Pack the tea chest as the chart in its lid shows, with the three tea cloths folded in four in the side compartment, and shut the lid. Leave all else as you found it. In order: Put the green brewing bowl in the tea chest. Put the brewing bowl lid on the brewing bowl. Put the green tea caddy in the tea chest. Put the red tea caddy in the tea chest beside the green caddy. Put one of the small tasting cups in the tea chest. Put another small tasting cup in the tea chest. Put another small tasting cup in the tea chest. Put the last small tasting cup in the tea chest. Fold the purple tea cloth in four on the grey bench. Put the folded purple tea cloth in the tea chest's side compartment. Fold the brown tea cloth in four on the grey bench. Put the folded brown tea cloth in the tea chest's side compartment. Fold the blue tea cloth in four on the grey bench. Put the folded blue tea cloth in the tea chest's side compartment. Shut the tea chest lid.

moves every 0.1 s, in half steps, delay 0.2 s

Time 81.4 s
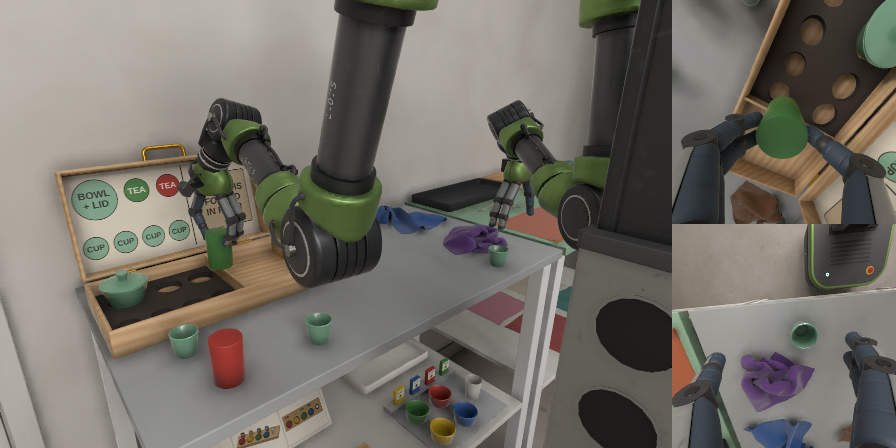C519 R607581492500600500422500438126t500425646i512574647m488574647e602552399 L438576448500600500411500545043t500530645i512469646m488470647e498549371

L385522519501490503500
L391522518502490501500
L423516512
L458508506
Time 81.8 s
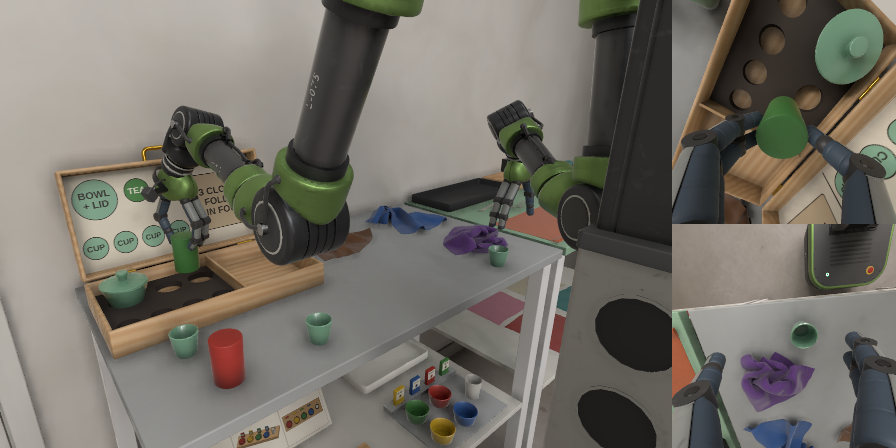C519 R607581492500600500422500438126t500425646i512574647m488574647e602552399 L419579451500600500408500540043t500530645i512469646m488470647e488544379

hold
hold
L501496498
hold
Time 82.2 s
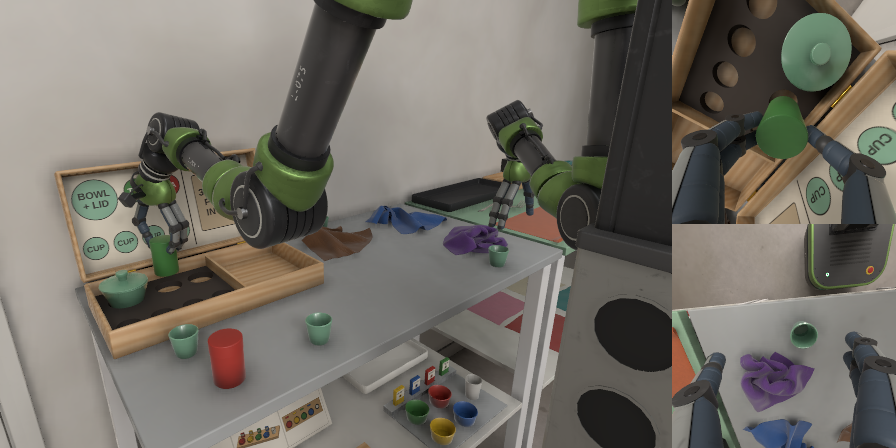C519 R607581492500600500422500438126t500425646i512574647m488574647e602552399 L409581453500600500407500537043t500530645i512469646m488470647e482541382

L501506498
L501518498
L501530498
L501536498499500502500
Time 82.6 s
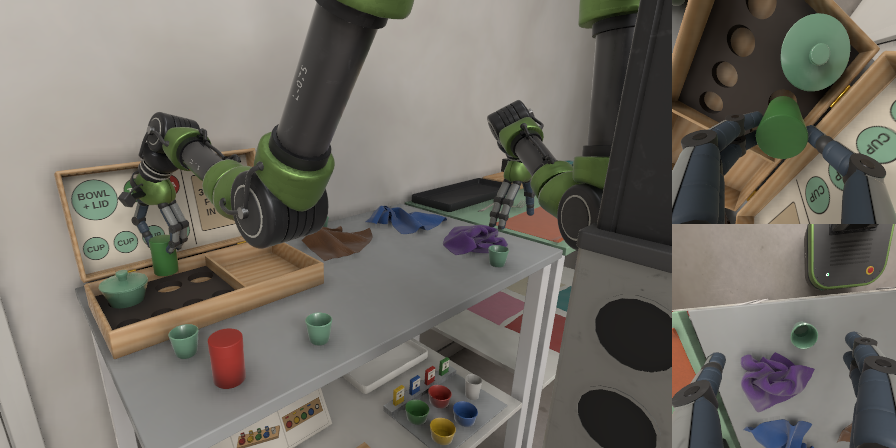C519 R607581492500600500422500438126t500425646i512574647m488574647e602552399 L409582453500600501407500537043t500530645i512469646m488470647e482541382

L501532498
hold
L502508497500500500500
hold
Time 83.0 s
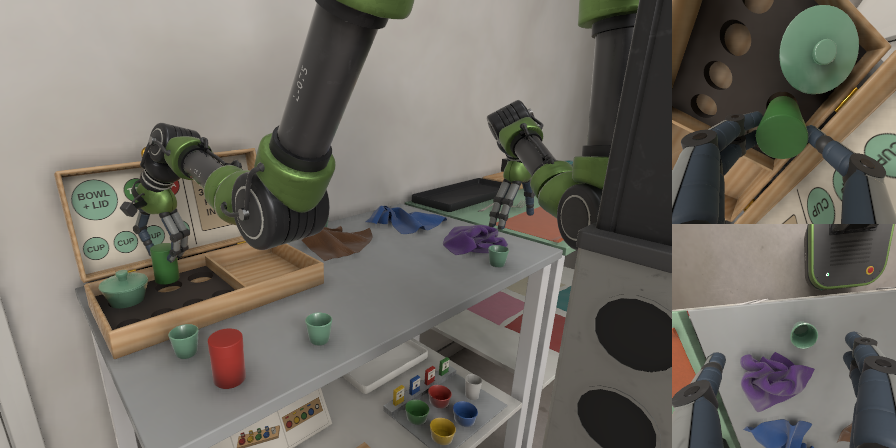C519 R607581492500600500422500438126t500425646i512574647m488574647e602552399 L409587453499600500407499537043t500530645i512469646m488470647e483541382

hold
L501498498
hold
L501502498
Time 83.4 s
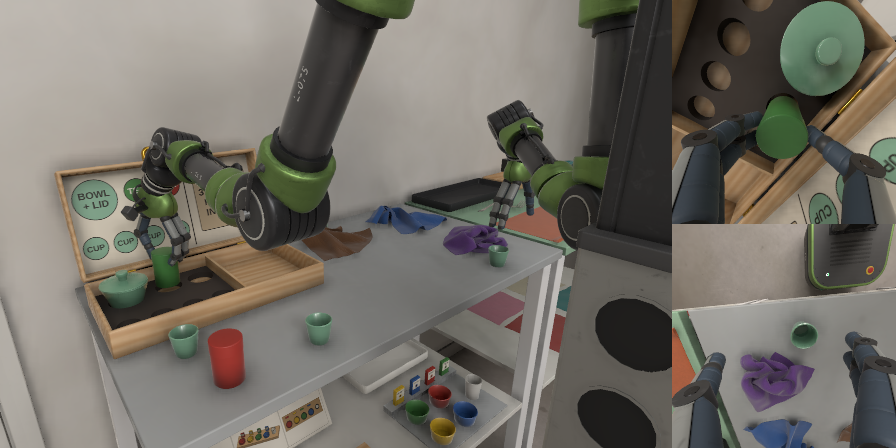C519 R607581492500600500422500438126t500425646i512574647m488574647e602552399 L409588452500600500407500537043t500530645i512469646m488470647e483541382

L501508498
L501510498
L503512499
L503512499
L501512498
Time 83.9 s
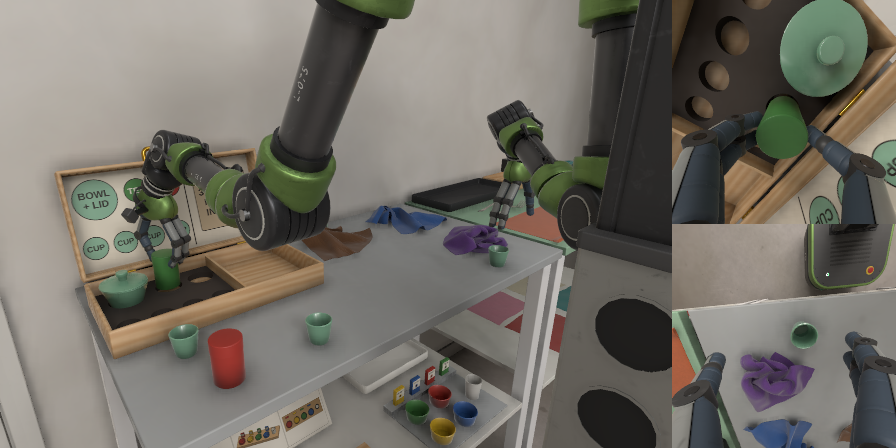C519 R607581492500600500422500438126t500425646i512574647m488574647e602552399 L409590453500600500407500537043t500530645i512469646m488470647e483541382

L501512498
L501512498
L501512498
L501512498
